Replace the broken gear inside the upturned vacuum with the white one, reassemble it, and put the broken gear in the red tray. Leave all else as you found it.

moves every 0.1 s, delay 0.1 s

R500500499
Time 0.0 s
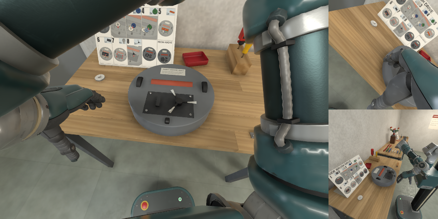C554 R458559281500600500487500599096t515488623i521606624m504606625r487607622l472604602e530495300

R500499499
R499495499e500496500
R499491499e500491500
R500487499e500486500
R500483499e500483501
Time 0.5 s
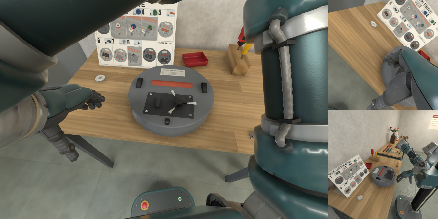C554 R458559281500600499487501599096t515488623i521606624m504606625r487607622l472604602e530495299

R499479499e500480501
R499475498e501478500
R500473498e502477499
R500476499e501478500
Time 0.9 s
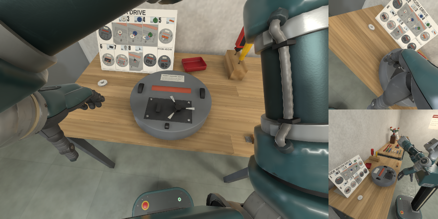C554 R458558281500600499487501599096t515488623i521606624m504606625r487607622l472604602e530495299

R500478500e500479500
R499479499e500479500
R499480499e500480500
R500480499e500480500
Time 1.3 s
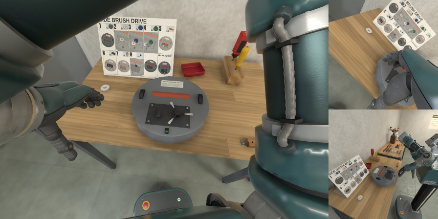C554 R458557281500600499487501599096t515488623i521606624m504606625r487607622l472604602e530494299

R500480499e500480501
R500479499e500479501
R499478499e500479500
R499479499e500480500
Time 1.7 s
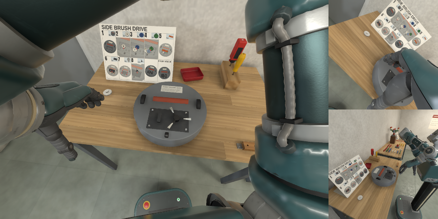C554 R458557281500600499487501599096t515488623i521606624m504606625r487607622l472604602e530494299

R500480498e500480500
R500480498e500480501
R499479499e500479501
R499478499e500479500
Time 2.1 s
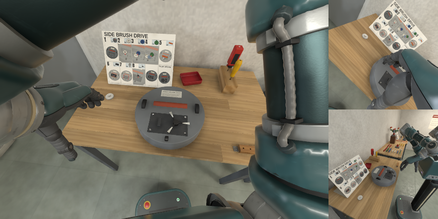C554 R458557281500600499487501599096t515488623i521606624m504606625r487607622l472604602e530494299

R500480499e500480500
R500480499e500480500
R499479499e500480501
R499479499e500479500
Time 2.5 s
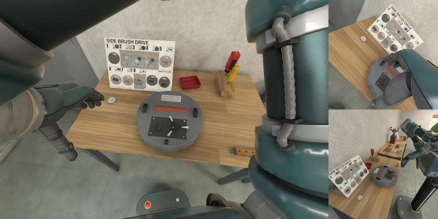C554 R458557281500600499487501599096t515488623i521606624m504606625r487607622l472604602e530494299

R500479498e500479500
R500479498e500479500
R499479499e500480501
R499480499e500480501
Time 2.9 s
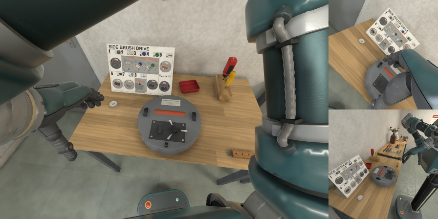C554 R458557281500600499487501599096t515488623i521606624m504606625r487607622l472604602e530494299

R500479499e500480500
R500480498e500480500
R499483499e499481501
R499488499e498484502
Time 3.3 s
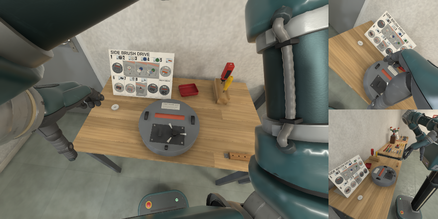C554 R458557281500600499487501599096t515488623i521606624m504606625r487607622l472604602e530494299

R499493499e499490501
R500497498e500496500
hold
hold
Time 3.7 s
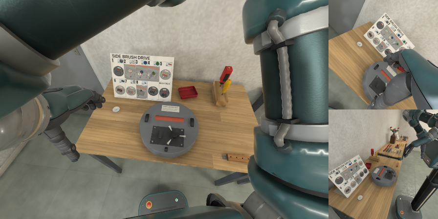C554 R458559281500600499487501599096t515488623i521606624m504606625r487607622l472604602e530495299

hold
R499499499
R499499499499499500500
R499500500498498500500
R499500500496496501500
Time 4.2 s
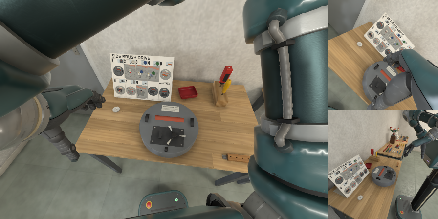C554 R458559281500600499487501599096t515488623i521606624m504606625r487607622l472604602e530495300

R499500501494494501500
R499500502493492501500e512519517
R499501504492491502500
R499502506491489503500
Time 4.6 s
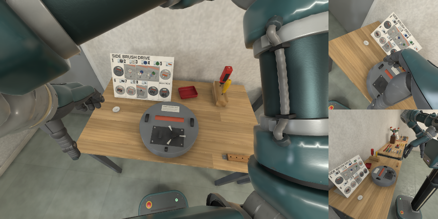C554 R458559282499600491478509597096t515488623i521606624m504606625r487607622l472604602e534500304

R500501507490488504500e522531522
R501502509489487506500e524537522
R502503513490487507500e527540520
R504505516491486508500e530545518
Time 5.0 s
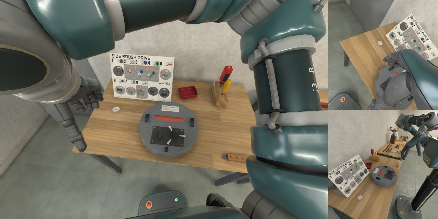C554 R458560285496597475461521590096t515488623i521606624m504606625r487607622l472604602e543513313

R505507518492486509500e531548515
R507510521493486510500e533551511
R510513524494487511500e537554506
R513517527496489511500e538556501
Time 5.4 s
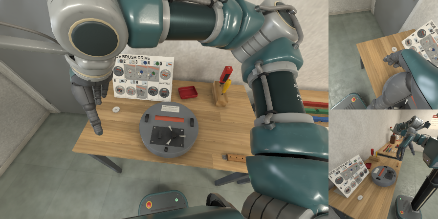C554 R460563292490592462440525576096t515488623i521606624m504606625r487607622l472604602e556533319

R516521529498490512500e538554495
R519526530500491512500e539554488
R523531530502493511500e539551482
R527534529504494509500e539546477
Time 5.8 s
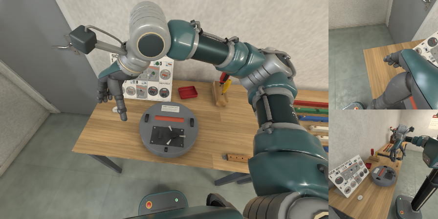C554 R467572305481588456426516565096t515488623i521606624m504606625r487607622l472604602e572555317

R530539527506495508500e539542471
R533543525507496506500e538539467
R536545522509497504500e537532464
R538546518510497502500e535525462
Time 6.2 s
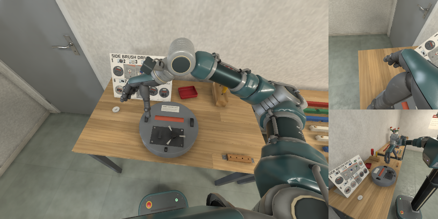C554 R479589317474588461419502559096t515488623i521606624m504606625r487607622l472604602e588574305

R540546514510497500500e533519461
R542546511511498498500e531513461
R542544507511497496500e528508463
R541541502511496494500e525503465
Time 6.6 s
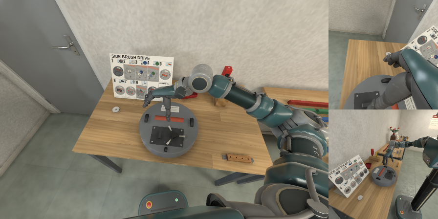C554 R497609324474593474417493556096t515488623i521606624m504606625r487607622l472604602e602583289

R540538500510496493500e523499467
R539534498509496493500e520495470
R536530497509496493500e518493473
R533526495508495492500e515492477
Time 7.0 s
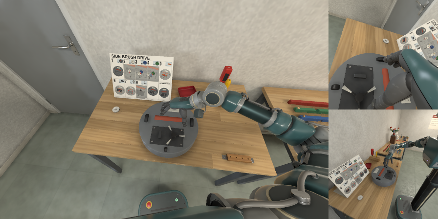C554 R515626325484598486413493549096t515488623i521606624m504606625r487607622l472604602e611583275

R529522494507495492500e512491481
R525518495506495494500e510490484
R520514494505496495500e508491487
R516510495504497495500e506493490
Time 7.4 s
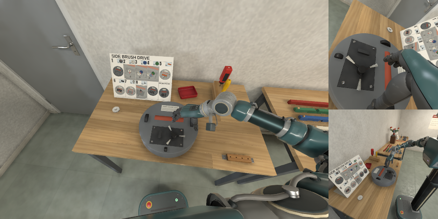C554 R529636324494600496409497542096t515488623i521606624m504606625r487607622l472604602e617579266

R511507496502498496500
R507505497501498498500
R502502498501499499500
hold
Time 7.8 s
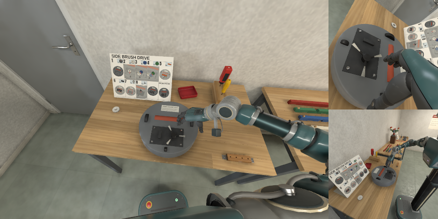C554 R535639323500600500408500538096t515488623i521606624m504606625r487607622l472604602e618577263

hold
hold
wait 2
R498499498
hold
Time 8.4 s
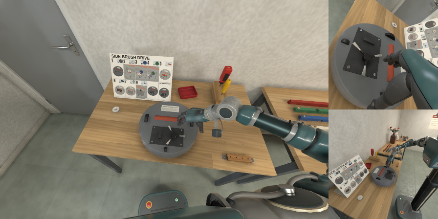C554 R535639323500600500408500538096t515488623i521606624m504606625r487607622l472604602e618577263

hold
hold
B501505496
B502517486
B504533474
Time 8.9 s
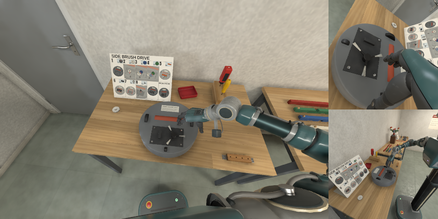C554 R534639322500600500408500538096t515488623i521606624m504606625r487607622l472604602e618577263

B506546463
B507555457
B508558454
B508556456
